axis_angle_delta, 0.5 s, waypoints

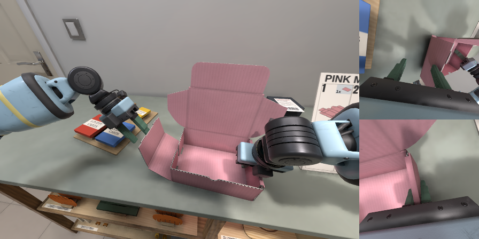R 495 -173 21, 39 -5 -92, -12 -99 0, 9. L 518 175 84, -7 -57 -82, -10 -81 58, 64. Base. Camera 230 11 382, 79 10 -60, 12 -99 0

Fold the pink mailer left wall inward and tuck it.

right position: -0.1 -0.1 -1.1; rotation: 0.10 -0.99 -0.03 1.0; gripper: 0.8
left position: 0.8 -10.1 1.5; rotation: -0.32 -0.95 -0.01 11.5; gripper: 7.8
base: 0.0 0.0 0.0
